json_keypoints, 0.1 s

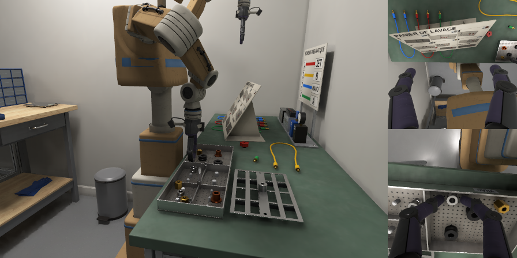R 211 -324 905, 0 0 -100, 0 100 0, 27, tips 0 -22 146, 0 21 147. L 374 166 1357, 0 0 -100, 0 -100 0, 126, tips 0 75 146, 0 -74 147. Base. Camera 340 -1101 1218, -15 96 -25, 99 16 1
{"right": {"points": [211.2, -323.6, 1025.5, 210.6, -347.3, 905.5, 210.8, -300.5, 905.4], "thumb": [0.0, -22.0, 146.2], "index": [0.0, 21.4, 146.5]}, "left": {"points": [374.4, 166.1, 1476.7, 374.2, 93.1, 1356.6, 374.2, 239.2, 1356.8], "thumb": [0.0, 74.6, 146.0], "index": [0.0, -74.1, 146.5]}, "base": [0.0, 0.0, 0.000]}

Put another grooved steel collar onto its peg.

{"right": {"points": [210.6, -323.7, 1025.3, 210.1, -346.2, 905.3, 210.4, -301.6, 905.3], "thumb": [0.0, -19.7, 146.2], "index": [0.0, 19.0, 146.6]}, "left": {"points": [374.3, 166.4, 1476.6, 374.2, 93.3, 1356.6, 374.2, 239.4, 1356.7]}}
